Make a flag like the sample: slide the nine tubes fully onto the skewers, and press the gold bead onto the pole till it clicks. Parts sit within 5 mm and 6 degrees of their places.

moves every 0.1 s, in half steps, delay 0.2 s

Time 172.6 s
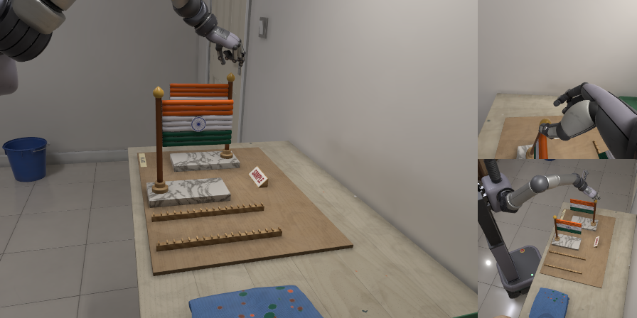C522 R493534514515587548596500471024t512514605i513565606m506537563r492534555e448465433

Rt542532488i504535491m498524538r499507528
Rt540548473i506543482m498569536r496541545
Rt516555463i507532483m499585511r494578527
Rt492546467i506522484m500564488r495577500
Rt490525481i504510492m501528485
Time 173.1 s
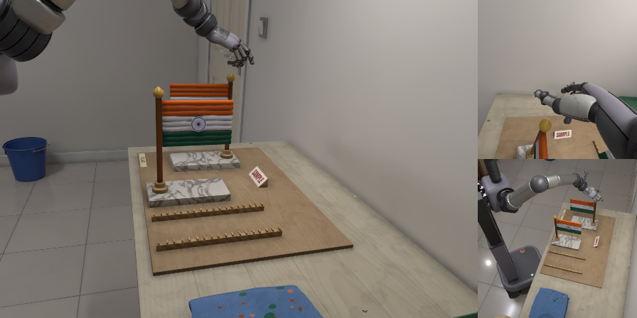C522 R493534514515587548596500471029t560569575i520612589m503609601r487589601e448465433

Rt490512491i502506494m500510492
Rt495504498m500506495r500507493
R498500501497500497500t496502500m500505495r500505495
R501506502488500492500
R503512503476502489500t501499500m500501499
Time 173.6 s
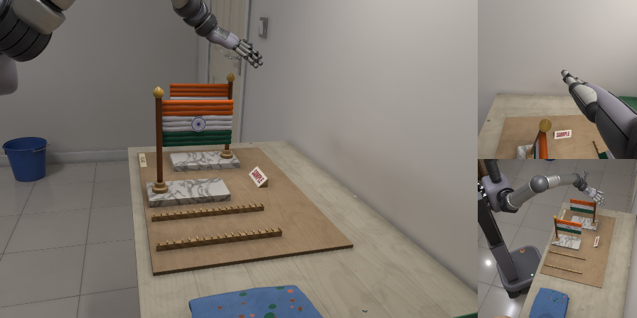C522 R493534514515587547596499471025t547587562i522621581m504628586r485621582e448465433

R507520506465504485500
R509522507459504481500t499500500
R509526507456506478500
R509528507455506476500t499501500
R509528507455508476500
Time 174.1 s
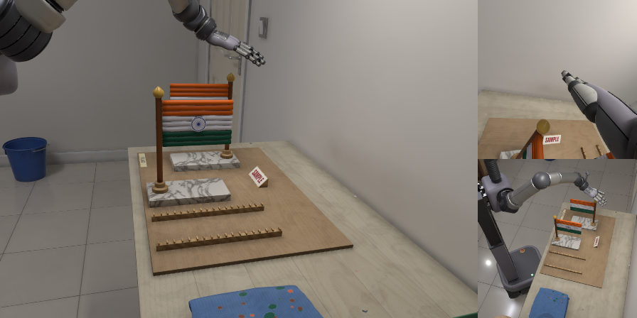C522 R496538514525593527594483471025t547587562i522621581m504629586r485622582e445467444

R509530507455510476500
R509536507455514476500
R508548508460514478500
R507562506469512483500
R503566503478506490500
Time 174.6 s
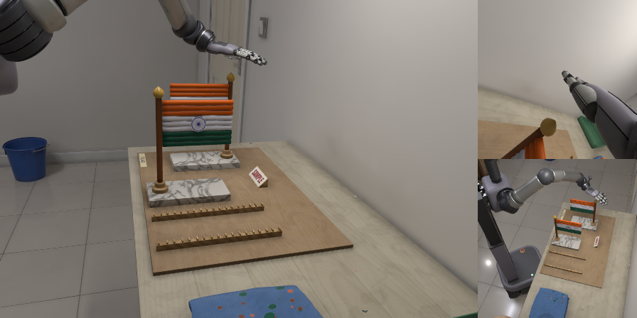C522 R499546514542590494587458473025t547587562i522621581m504629586r485622582e440476460

R500562500489504494500
R497550499
R497538499
R497530499
R497526499
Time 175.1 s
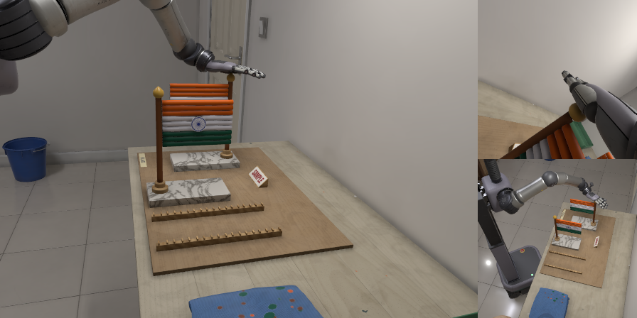C522 R500557514545588486584453474025t547587562i522621581m504629586r485622582e439486467

R496528500
R496530502
R496530502
R496530502
hold
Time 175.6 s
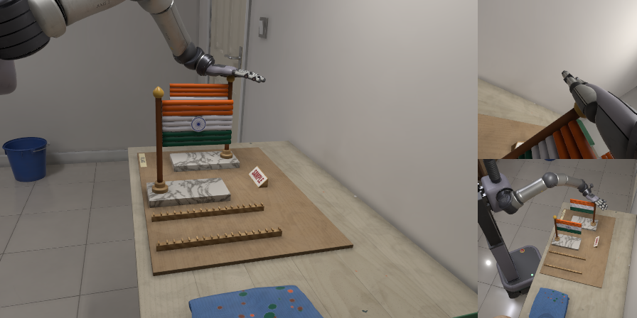C522 R500558514545588487584453474025t547587562i522621581m504629586r485622582e439488467

hold
R496520502
R496506502
R496484502
R498458501
R498432501
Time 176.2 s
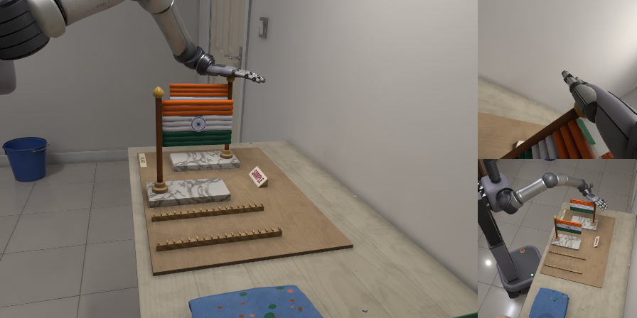C522 R500558514544589487585455474025t547587562i522621581m504629586r485622582e440487467

R496416500
R495426498
R497452497
hold
hold
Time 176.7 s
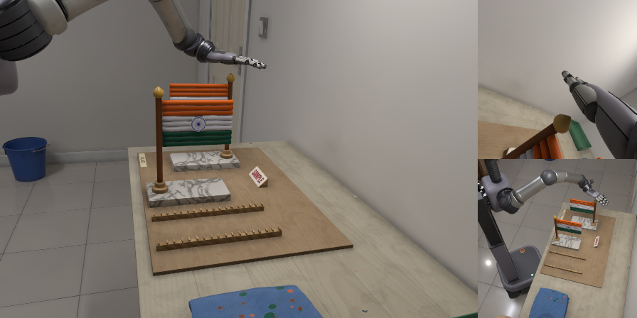C522 R499546514545588487584453474025t547587562i522621581m504629586r485622582e438480464

hold
hold
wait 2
R486482493
R473466483
R450450469
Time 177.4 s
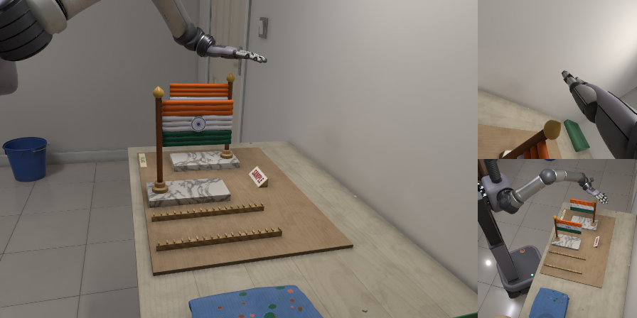C522 R500544514545588486584453474025t547587562i522621581m504629586r485622582e438479464

R430444454e470424461
R417444444e462420453
R411444440
R409446441
R412448442
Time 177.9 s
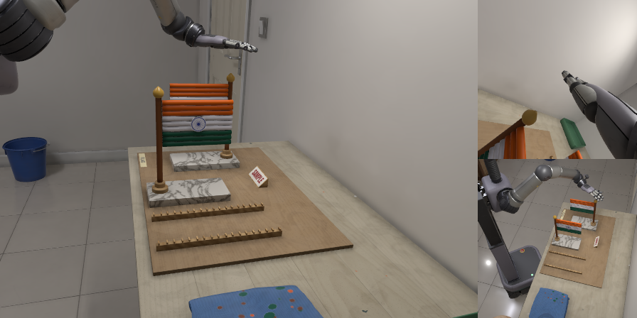C522 R489536507545588487584453475025t547587562i522621581m504629586r485622582e433465456

R423456448
R439464459
R460478474
hold
hold
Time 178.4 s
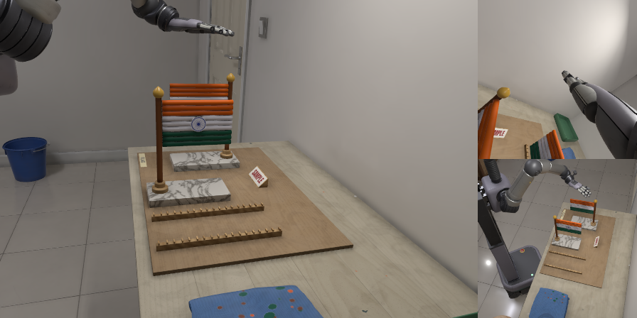C522 R474527497546588487584453474025t547587562i522621581m504629586r485622582e427455447

hold
R498498501
hold
hold
hold
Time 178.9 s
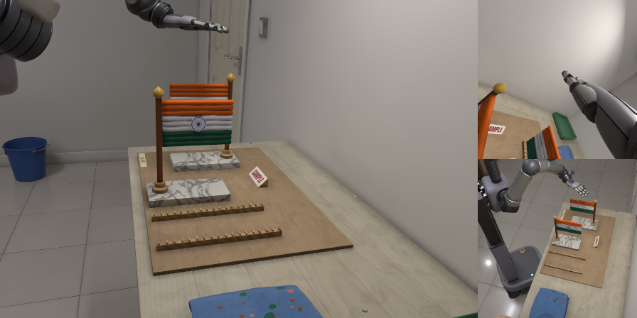C522 R473526496545588487584453474025t547587562i522621581m504629586r485622582e426455446

hold
hold
hold
hold
hold
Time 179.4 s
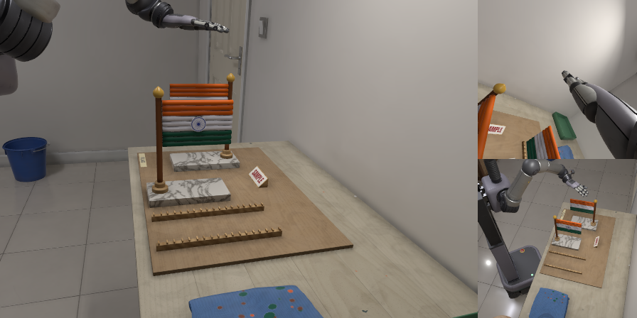C522 R473526496545588487584453474025t547587562i522621581m504629586r485622582e426455446

done
